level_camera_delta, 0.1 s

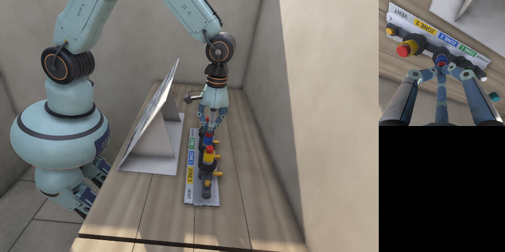R 99 382 606, 1 100 0, 9 0 100, 0, tips 0 -9 146, 7 2 146, -5 2 146. Base. Camera 521, 4 53 85, 100 -8 0

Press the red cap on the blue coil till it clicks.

R500516500500500501501t500506497i493497496m507495497 B500500500
